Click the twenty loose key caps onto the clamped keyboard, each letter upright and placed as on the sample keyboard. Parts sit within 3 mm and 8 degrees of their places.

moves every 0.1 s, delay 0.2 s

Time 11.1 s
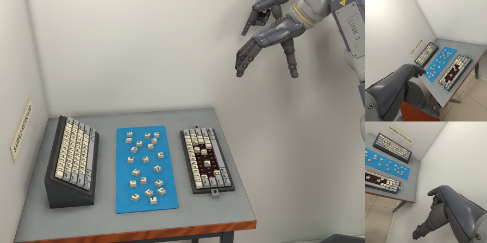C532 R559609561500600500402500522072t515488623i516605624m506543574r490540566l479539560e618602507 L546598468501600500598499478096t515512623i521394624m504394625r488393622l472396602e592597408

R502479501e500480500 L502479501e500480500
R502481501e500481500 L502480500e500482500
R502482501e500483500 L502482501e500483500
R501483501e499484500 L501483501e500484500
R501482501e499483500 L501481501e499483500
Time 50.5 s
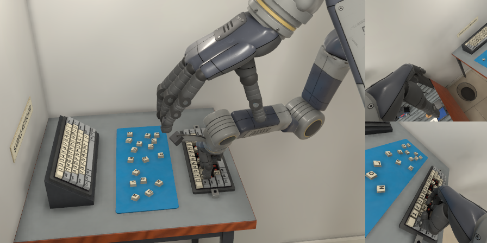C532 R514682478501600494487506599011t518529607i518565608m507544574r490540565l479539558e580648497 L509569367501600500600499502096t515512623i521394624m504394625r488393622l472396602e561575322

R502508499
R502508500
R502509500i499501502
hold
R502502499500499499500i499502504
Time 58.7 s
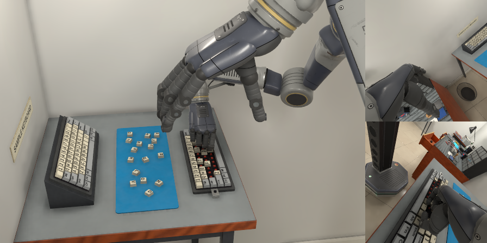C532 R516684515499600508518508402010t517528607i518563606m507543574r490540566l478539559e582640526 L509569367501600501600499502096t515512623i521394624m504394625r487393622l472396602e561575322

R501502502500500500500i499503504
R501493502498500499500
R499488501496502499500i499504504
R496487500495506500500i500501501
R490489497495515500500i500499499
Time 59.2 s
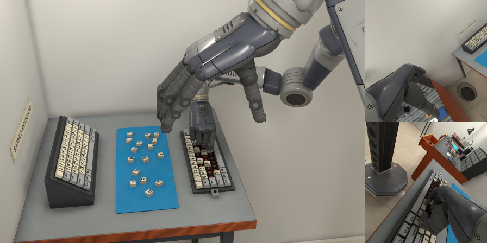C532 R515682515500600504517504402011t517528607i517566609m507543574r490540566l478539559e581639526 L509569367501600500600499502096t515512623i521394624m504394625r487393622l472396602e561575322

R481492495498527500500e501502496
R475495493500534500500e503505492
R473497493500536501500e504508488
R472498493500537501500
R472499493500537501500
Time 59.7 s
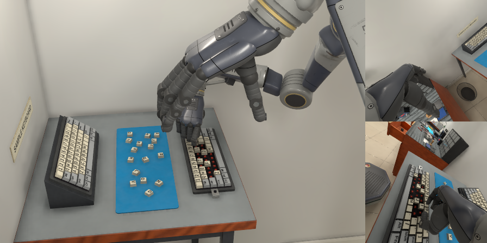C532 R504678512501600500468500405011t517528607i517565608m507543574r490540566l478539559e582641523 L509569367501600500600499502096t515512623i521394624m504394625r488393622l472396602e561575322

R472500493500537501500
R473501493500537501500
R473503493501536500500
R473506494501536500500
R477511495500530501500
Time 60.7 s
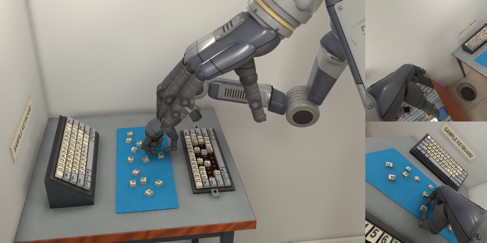C532 R481686506500600500402500479011t517528607i517565608m507543574r490540566l478539559e583647510 L509569367501600500600499502096t515512623i521394624m504394625r488393622l472396602e561575322

hold
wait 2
R500499500t500504500i500495500
Rt500505500i501494500
hold
R501499500i501494500
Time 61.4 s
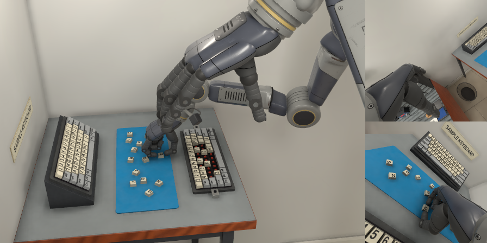C532 R481687506500600500402500479008t517530607i518563608m507543574r490540566l478539559e583647510 L509569367501600500600499502096t515512623i521394624m504394625r488393622l472396602e561575322

Rt500498499i500499499
Rt500500498i500497498m500500499
Rt501504497i501496496m500500497r500500497l501501498
R501499500t501505497i501495497
R501495500t501505498m500500497r500500497l501501497
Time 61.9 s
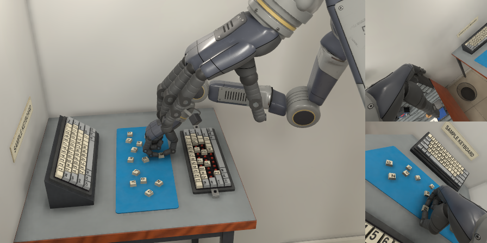C532 R481687506500600500402500479005t517531606i518559608m507543573r490540566l478539559e583647510 L509569367501600500600499502096t515512623i521394624m504394625r488393622l472396602e561575322

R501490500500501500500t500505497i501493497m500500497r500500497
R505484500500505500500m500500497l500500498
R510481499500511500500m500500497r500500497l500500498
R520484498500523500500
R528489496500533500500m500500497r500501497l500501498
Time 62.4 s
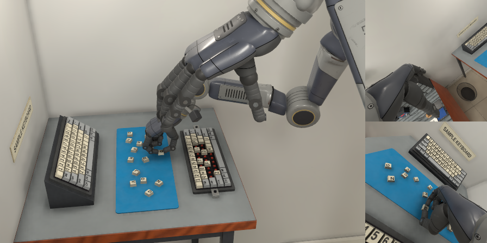C532 R482682506500600500401500484004t518532606i518560608m507543568r490540561l479540555e584647509 L509569367501600500600499502096t515512623i521394624m504394625r487393622l472396602e561575322

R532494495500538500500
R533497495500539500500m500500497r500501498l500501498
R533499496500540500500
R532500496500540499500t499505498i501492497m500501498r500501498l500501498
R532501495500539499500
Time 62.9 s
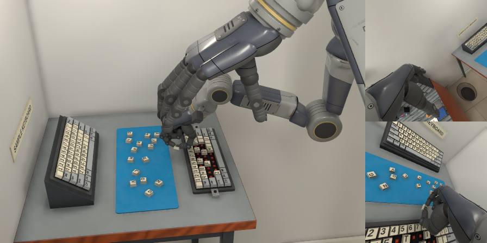C532 R498678504499600499412500547003t518533606i518559608m507544564r490541558l478541552e597651496 L509569367501600500600499502096t515512623i521394624m504394625r487393622l472396602e561575322

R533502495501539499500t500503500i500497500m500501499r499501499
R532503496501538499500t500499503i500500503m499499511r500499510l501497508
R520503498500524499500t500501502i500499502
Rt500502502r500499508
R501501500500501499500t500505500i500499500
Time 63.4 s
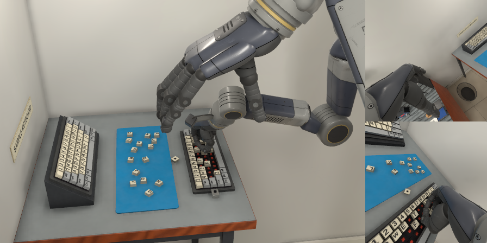C532 R514679501499600500463500593000t518537606i519552607m506543568r490540561l479540555e598652494 L509569367501600501600499502096t515512623i521394624m504394625r488393622l472396602e561575322

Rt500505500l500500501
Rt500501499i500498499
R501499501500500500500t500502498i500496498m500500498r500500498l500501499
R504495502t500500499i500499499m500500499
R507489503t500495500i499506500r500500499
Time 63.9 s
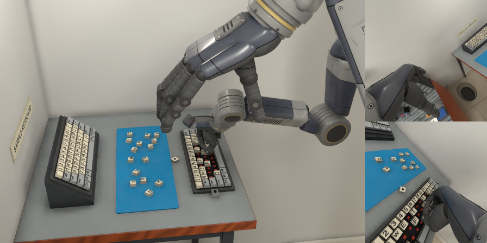C532 R515679501500600500466500594000t517540607i519552608m506543573r490540566l479539559e597652495 L509569367501600501600499502096t515512623i521394624m504394625r487393622l472396602e561575322

R514488505t500491501i498512500m500501502r500500501l500500501
R522490508t500490501i498512500r500500502
R519495507m500500501
R509498503t500497500
Rt500499499
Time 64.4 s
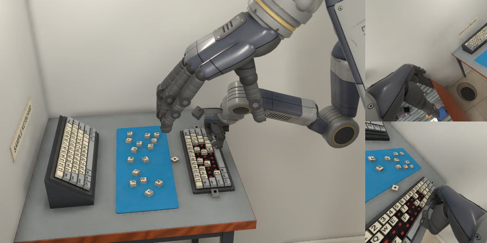C532 R522674504500600500466500594009t517530607i518564608m506544574r490540566l478539559e604652491 L509569367501600501600499502096t515512623i521394624m504394625r487393622l472396602e561575322

Ri500501500
hold
hold
R497496500502498497500t500498500i500501500
R491493499504497494500i500502500
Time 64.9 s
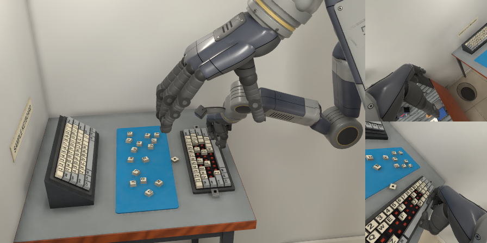C532 R522674504500600500466500594010t517529606i518565608m506543574r490540566l478540559e604652491 L509569367501600501600499502096t515512623i521394624m504394625r488393622l472396602e561575322

R483496498506494489500t500498500
R476501498508492485500
R471505497510490482500
R468507497512489480500
R467508496512488479500
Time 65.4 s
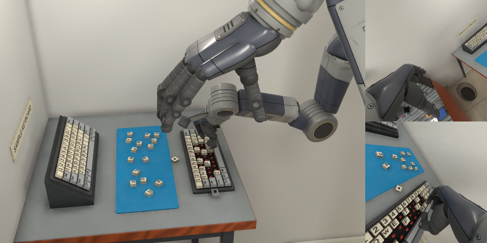C532 R512673503522596515454497589013t517527606i518567608m506543574r490540566l478540559e583649499 L509569367501600500600499502096t515512623i521394624m504394625r487393622l472396602e561575322

R468509496512488479500
R471510497511490481500
R475512497509491484500
R482513498507493488500
R490514500504496492500
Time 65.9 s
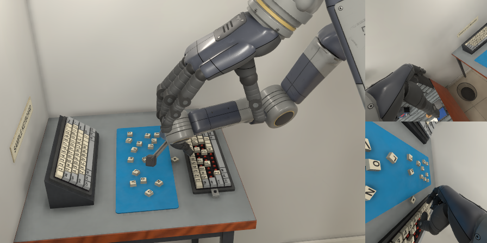C532 R496678501549576542436499577013t517527606i518567608m506543574r490540566l478540559e557638497 L509569367501600500600499502096t515512623i521394624m504394625r487393622l472396602e561575322

R496515501502498497500
R500516501
R501513501
R501509501
R501505501
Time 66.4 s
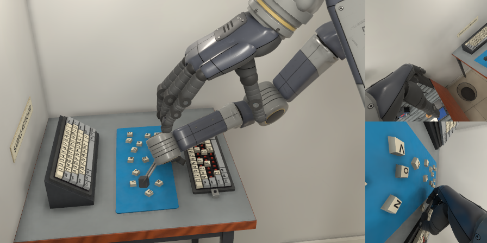C532 R493686501553570548433500574013t517527606i518567608m506543574r490540566l478540559e553635493 L509569367501600500600499502096t515512623i521394624m504394625r488393622l472396602e561575322

hold
hold
hold
Rt500505500i500495500
hold
hold
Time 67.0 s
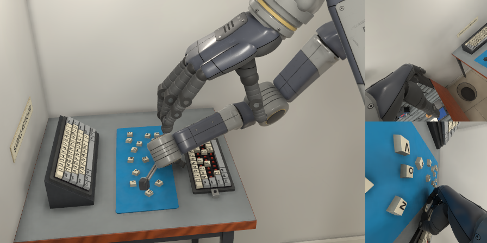C532 R493687501552571548433499574012t517528606i517567608m506543574r490540566l478540559e553635492 L509569367501600501600499502096t515512623i521394624m504394625r487393622l472396602e561575322

Ri500495500
R502501500t500501500i501495500
Rt500501500i501495500
Rt500502500i501495500
Rt500499499i500498499
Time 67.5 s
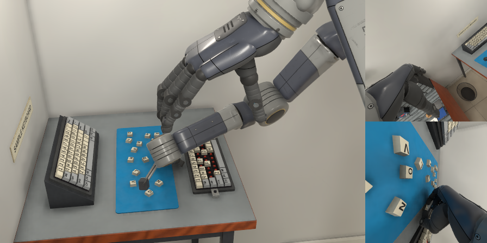C532 R493687501552571548433499574006t517532606i518562608m506543574r490540566l478540559e553635492 L509569367501600501600499502096t515512623i521394624m504394625r488393622l472396602e561575322

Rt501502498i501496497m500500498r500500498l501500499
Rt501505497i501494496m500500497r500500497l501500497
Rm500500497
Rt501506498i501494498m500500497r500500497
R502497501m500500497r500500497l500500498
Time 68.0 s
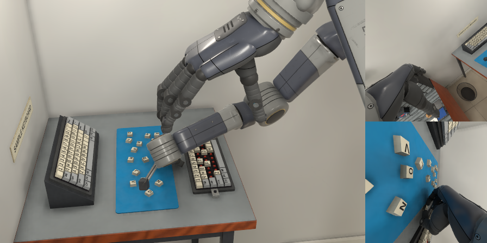C532 R493687501552571548433499574005t517532606i518561607m506543571r490540564l479540557e553635492 L509569367501600501600499502096t515512623i521394624m504394625r487393622l472396602e561575322

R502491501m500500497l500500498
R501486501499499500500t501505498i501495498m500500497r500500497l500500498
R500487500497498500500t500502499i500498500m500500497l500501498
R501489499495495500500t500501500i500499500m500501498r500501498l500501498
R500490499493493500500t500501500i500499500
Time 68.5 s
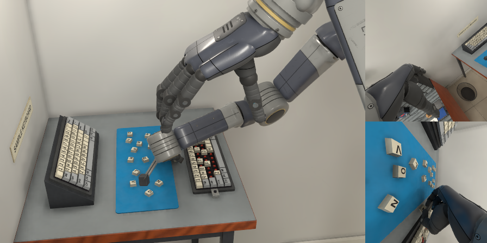C532 R493682501551572547432501573000t518536605i519557606m506543566r490540560l479540554e554635494 L509569367501600501600499502096t515512623i521394624m504394625r488393622l472396602e561575322

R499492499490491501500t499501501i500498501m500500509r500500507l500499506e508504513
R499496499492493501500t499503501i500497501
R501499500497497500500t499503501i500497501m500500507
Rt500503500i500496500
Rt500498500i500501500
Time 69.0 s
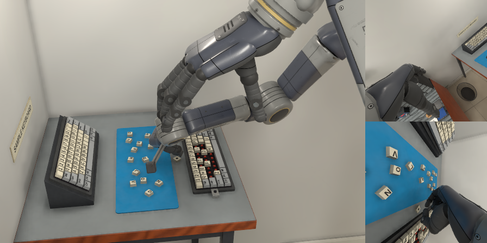C532 R492679500546578543424509564000t517538606i519555608m506543574r490540566l478539559e558638499 L509569367501600500600499502096t515512623i521394624m504394625r487393622l472396602e561575322

R501500501501502500500t500489502i498512500
R502502502502504500500t500489500i498513500
R503504503503508500500
R504505503505511499500
R505506503506512499500i500501500
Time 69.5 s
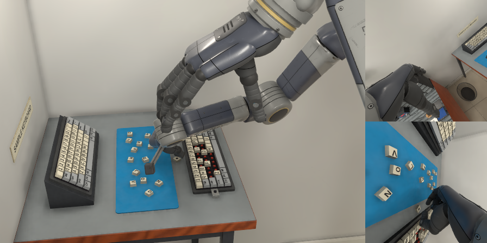C532 R492680501549576543428507569011t517529606i517565608m506544574r490540566l478539560e556637498 L509569367501600501600499502096t515512623i521394624m504394625r488393622l472396602e561575322

R505506504506513499500
R504506504505512499500
R503504503504510500500
R503505502502506500500
R503507501501502500500
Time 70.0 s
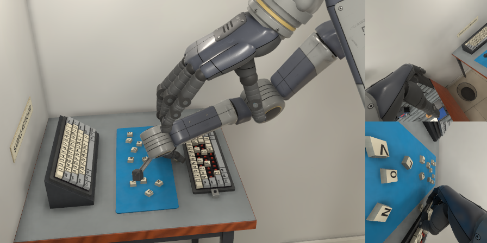C532 R495684502559571538445501584012t517528606i517566608m506544574r490540566l478539560e550632492 L509569367501600500600499502096t515512623i521394624m504394625r487393622l472396602e561575322

R502507501
R501507501
hold
hold
R501500500
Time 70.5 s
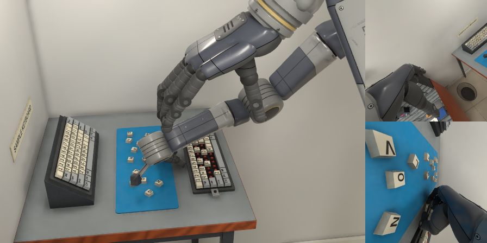C532 R495687502560571538447500585012t517528606i517566608m506544574r490540566l478539560e549631490 L509569367501600500600499502096t515512623i521394624m504394625r488393622l472396602e561575322

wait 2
Rt500501501i500498500
Rt500505500i500495500
hold
Ri501495500
Ri501494500
Rt500498500i500498499
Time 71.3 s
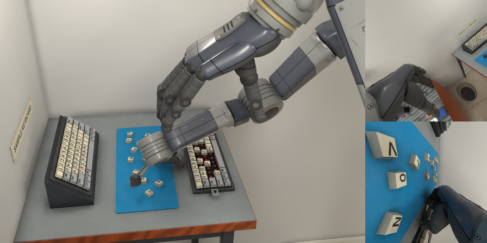C532 R495687502560571538447500585007t517532606i518563608m506544574r490540566l478539560e549631490 L509569367501600501600499502096t515512623i521394624m504394625r488393622l472396602e561575322

R502500501t501500498i501496497m500500498r500500498l501500499
Rt501503498i501496497m500500497r500500497l501500497
Rt500503499i500498499m500500497
Rm500500497r500500497
Rm500500497r500500497l500500498
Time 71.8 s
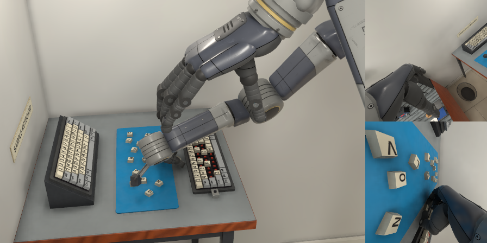C532 R495687502560571538447500585006t518532605i518561607m506544572r490540564l479539558e549631490 L509569367501600501600499502096t515512623i521394624m504394625r487393622l472396602e561575322

R501495501m500500497l500500498
R501488501i501497499m500500497r500501498
R501486501499499500500
R500487500497497500500l500501499
R499489499494495501500
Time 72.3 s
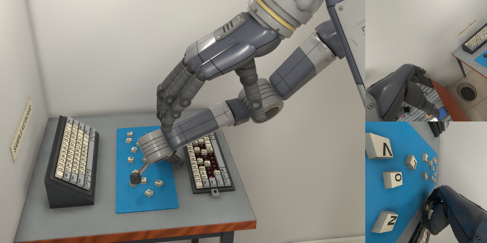C532 R495684502560571538447500585005t518532606i518561608m506544567r490540560l479540555e550632492 L509569367501600501600499502096t515512623i521394624m504394625r487393622l472396602e561575322

R499491498492493502500
R499493498489490503500
R498494498487487503500
R497495497484485504500
R496496496482483504500r499501499
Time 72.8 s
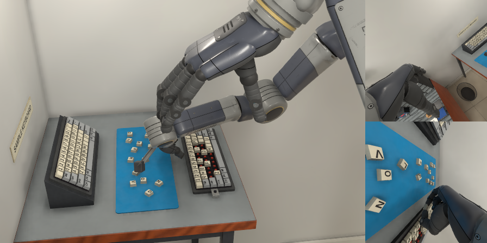C532 R493680501552578534435510575005t518532606i518561608m506544567r490541560l479541554e556636498 L509569367501600501600499502096t515512623i521394624m504394625r487393622l472396602e561575322

R495496495481482505500
R495497495479481506500i500496498
R495498495478480505500i500497499l500500499
R494499495478479505500
R494499495477479506500e515504510
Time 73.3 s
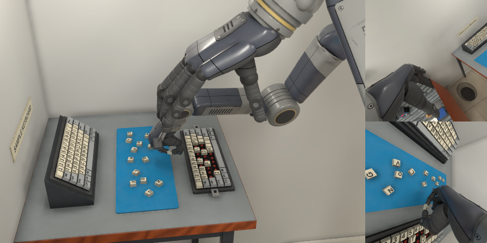C532 R490678497536592518413526542005t518532606i518561608m506544567r490542559l478541554e567642504 L509569367501600501600499502096t515512623i521394624m504394625r487393622l472396602e561575322

R494499496477479506500t500501499l501500500
R494499496478479506500t500502499i501496498m500501499
R494500495478479506500i501495498m500501498r500501499l500500499
R495501495479480505500i501496498r500501498
R495501496480482504500i500495498m500500498l500501499
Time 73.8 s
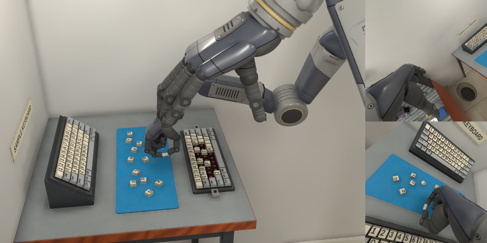C532 R486678493525596490403524493005t518532606i518561608m506544566r490542559l479541553e572644508 L509569367501600500600499502096t515512623i521394624m504394625r487393622l472396602e561575322

R495502496482483504500t500503498r500500498l500501499
R496502496483485505500t500504498i501494497
R497504497486487504500m500501499
R498506498488490503500r500501499l501500499
R499507498491492502500
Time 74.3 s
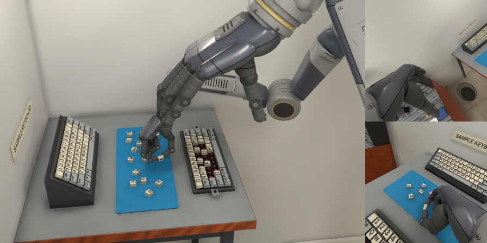C532 R482679490525590465410508457005t518533606i518561608m506544564r490542557l478542552e567640511 L509569367501600500600499502096t515512623i521394624m504394625r487393622l472396602e561575322

R500509498495495502500
R500510499498498501500t500502499i501495497
R501510500499499500500t500500499i501497498m500499500
R501507500m500499502r500499501l500500502
R501504500t499500500r500499502l500499502
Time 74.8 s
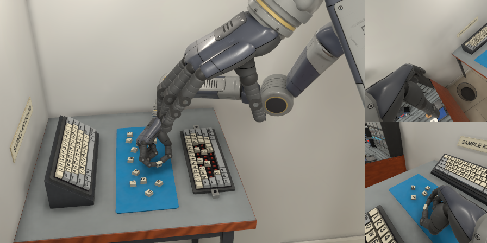C532 R481684488527587458415500447006t518533606i518561608m506545563r490543556l478542551e564638512 L509569367501600500600499502096t515512623i521394624m504394625r488393622l472396602e561575322

R501502500i500497499m500499503r500499503
Rl501499502
hold
hold
hold
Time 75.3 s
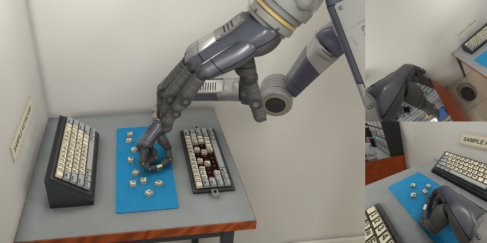C532 R481686488527587458415500447006t518532606i518561608m506544566r490542559l479540554e564638512 L509569367501600500600499502096t515512623i521394624m504394625r488393622l472396602e561575322

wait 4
R501500500
hold
hold
hold
Ri500499499
Ri500499500
Rt500498500i500502500
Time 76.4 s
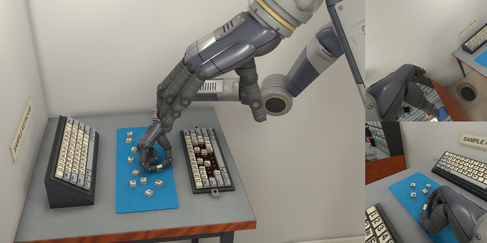C532 R481686488527587458415500447006t518532606i518561608m506544566r490542559l479540554e564638512 L509569367501600500600499502096t515512623i521394624m504394625r488393622l472396602e561575322

Rt500496501i500503500
Rt500495501i500504500
Rt500495501i499506500m500500502r500499502l500500501
Rt500497500i499504500m500500505r500500502l500500503
Rt500499499m500500506r500500502
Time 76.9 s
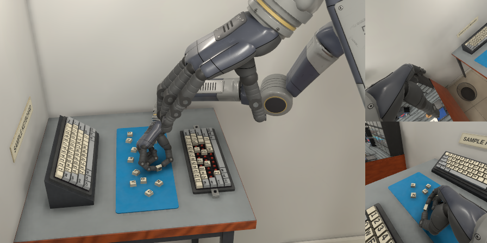C532 R481686488527587458415500447012t517528607i518565608m506544567r490542559l479540554e564638512 L509569367501600500600499502096t515512623i521394624m504394625r488393622l472396602e561575322

Rm500500505r500500502l500500503
Rr500500502
Rm500500502r500500502
Rr500500502l500500501
R501495500
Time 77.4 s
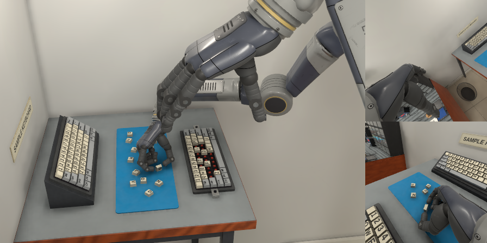C532 R481686488527587458415500447015t518526606i517568608m506543574r490542563l478540558e564638512 L509569367501600500600499502096t515512623i521394624m504394625r488393622l472396602e561575322

R501487500
R501484501502500501500r500499501l501499501
R501488502506500504500
R500490503511500507500r500499501
R498488505516500510500
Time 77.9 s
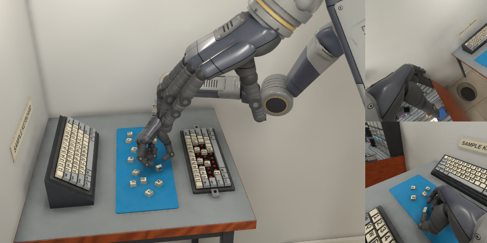C532 R481681489524589461415500447015t518526606i517568608m506543574r490541565l479539559e565639512 L509569367501600500600499502096t515512623i521394624m504394625r487393622l472396602e561575322

R497486506519500511500
R498486505520500512500
R498488505518500511500
R499490504513500508500
R499494502508500505500
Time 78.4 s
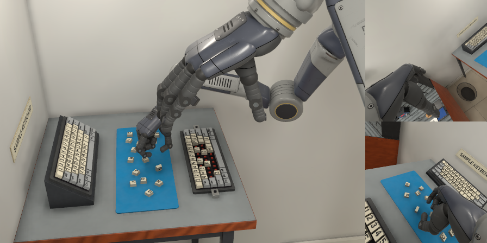C532 R479675493505600493415500447015t517526606i517568608m506543574r490540566l479539559e572643510 L509569367501600500600499502096t515512623i521394624m504394625r487393622l472396602e561575322

hold
R501499500
hold
hold
hold
R502495499504500502500t500502500i501498499
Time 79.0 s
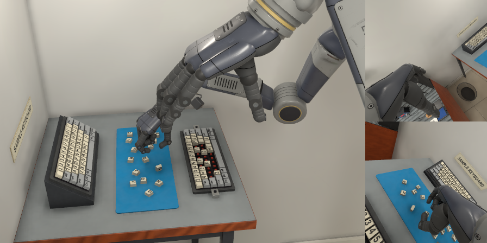C532 R478673494500600500415500447015t517526606i517568608m506543574r490540566l479539559e573643509 L509569367501600500600499502096t515512623i521394624m504394625r487393622l472396602e561575322

R503492497509500505500t500504499i501495498m500500498r500500498l500500498
R504496495514500509500t499501500i500498499m499500500r500500501l501500500
R505502493519500512500t500500501i500501500r500500501l500500501
R506507492523500514500t500499501m500500501l500500501
R505509492525500516500i500501501
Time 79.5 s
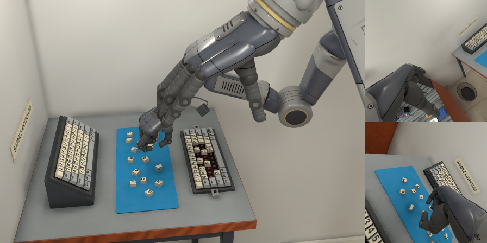C532 R479672492488597520415500447012t517528606i518565607m506543574r490540566l479539559e579646506 L509569367501600500600499502096t515512623i521394624m504394625r487393622l472396602e561575322

R505510492525500515500
R505511493523500513500
R504513495517499510500
R503516497511499507500
R502516499506500504500
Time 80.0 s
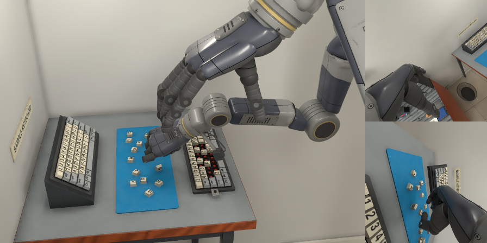C532 R480677489465575556415500447013t517527607i518567608m506543574r490540566l479539560e593651497 L509569367501600501600499502096t515512623i521394624m504394625r487393622l472396602e561575322

R501515501
R501513502
R501510501
R501505501
hold
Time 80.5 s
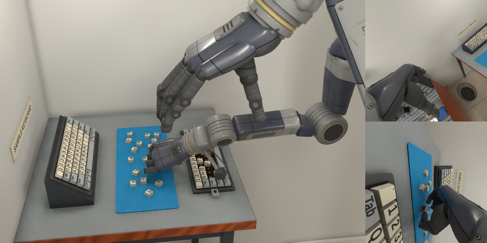C532 R480685489462571560415500447013t517527607i518567608m506543574r490540566l479539560e595651495 L509569367501600501600499502096t515512623i521394624m504394625r488393622l472396602e561575322

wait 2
Rt500505500i500495500
R500500501
Ri500495500
R501498501t500502500i501495500
R501492501i501495500
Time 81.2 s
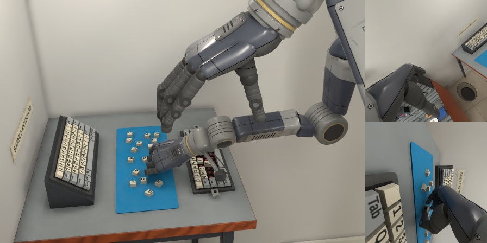C532 R480686489462571560415500447007t517531607i518563608m506543574r490540566l479539560e595651496 L509569367501600501600499502096t515512623i521394624m504394625r487393622l472396602e561575322

R501487501t500502500i501495500
R500484502497500499500t500500498i500498498
R500485502494500497500t501503497i501497497m500500498r500500498l500500498
R501488502490500493500t501505496i501495496m500500497r500500497l501500497
R500491502485500490500m500500497e482497514
